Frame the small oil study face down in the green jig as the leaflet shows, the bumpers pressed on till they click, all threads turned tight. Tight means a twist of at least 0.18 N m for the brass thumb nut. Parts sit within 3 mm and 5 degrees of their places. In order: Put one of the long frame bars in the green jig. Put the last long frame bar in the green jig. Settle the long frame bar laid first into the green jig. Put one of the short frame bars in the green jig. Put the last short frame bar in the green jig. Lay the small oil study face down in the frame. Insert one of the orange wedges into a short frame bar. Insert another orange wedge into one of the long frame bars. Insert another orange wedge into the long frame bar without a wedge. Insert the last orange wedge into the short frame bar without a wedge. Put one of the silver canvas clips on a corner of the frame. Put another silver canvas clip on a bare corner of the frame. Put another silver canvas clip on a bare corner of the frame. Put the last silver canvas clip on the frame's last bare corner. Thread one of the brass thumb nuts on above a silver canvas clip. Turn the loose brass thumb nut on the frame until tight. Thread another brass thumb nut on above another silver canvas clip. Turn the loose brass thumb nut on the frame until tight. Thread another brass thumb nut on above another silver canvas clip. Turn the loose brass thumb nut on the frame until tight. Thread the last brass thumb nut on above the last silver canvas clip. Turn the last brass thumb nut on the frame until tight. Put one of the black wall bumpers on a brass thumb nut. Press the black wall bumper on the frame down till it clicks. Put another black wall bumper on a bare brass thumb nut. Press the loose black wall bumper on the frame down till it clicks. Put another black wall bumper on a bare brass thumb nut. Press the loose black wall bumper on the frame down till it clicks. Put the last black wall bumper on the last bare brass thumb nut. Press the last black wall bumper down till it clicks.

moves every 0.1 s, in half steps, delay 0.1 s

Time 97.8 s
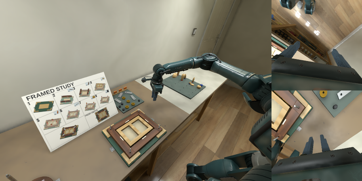C535 R542628416500600500493500600024e614561424 L540596257500600499468499405110e578528194

R546434571500588500500
R544432570502586499500
R539436563502580499500
R530448553502564499500
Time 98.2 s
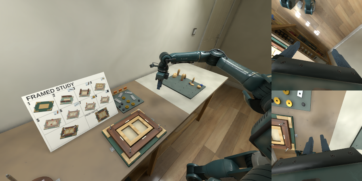C535 R552613432500600500558500581024e627555429 L540596257500600499468499405110e578528194

R523464538500548500500
R512482521500526500500
hold
hold
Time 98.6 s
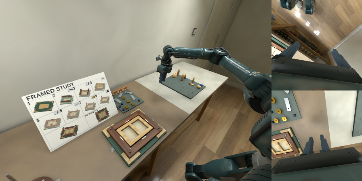C535 R556608438500600499575501566024e630554430 L540596257500600499468499405110e578528194

R499500498
B501500501
B505499508
B511497520
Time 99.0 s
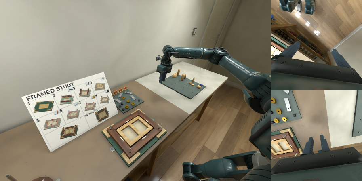C535 R555608437500600499575500566024e630554430 L540596257500600499469499405110e578528194

B520495535
B527493549
B534492560
B538491568
